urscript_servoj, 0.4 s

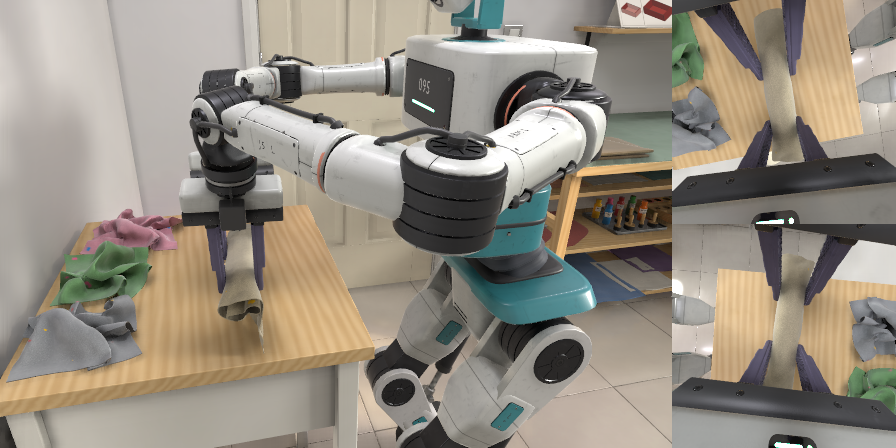R joints 87 13 -83 84 -88 83 -17, 470 46 893, -2 24 -97, 100 -4 -3, 43. L joints 88 41 -84 98 95 -86 -36, 474 146 892, 0 -18 -98, -100 5 0, 42. Torso joints 303. Base. Camera 471 790 1270, -19 -89 -41, -98 21 0
servoj([1.5213, 0.2219, -1.4529, 1.4610, -1.5361, 1.4532, -0.2972]) # right
rq_move(169) # right
servoj([1.5394, 0.7209, -1.4705, 1.7172, 1.6592, -1.5068, -0.6217]) # left
rq_move(172) # left
set_torso([0.303])
set_base([0.000, 0.000, 0.0000])

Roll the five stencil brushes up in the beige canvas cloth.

servoj([1.5467, 0.1710, -1.4261, 1.2867, -1.4903, 1.4951, -0.4322]) # right
rq_move(175) # right
servoj([1.5676, 0.6511, -1.4526, 1.5621, 1.6930, -1.5631, -0.6772]) # left
rq_move(176) # left
set_base([0.000, 0.000, -0.0001])
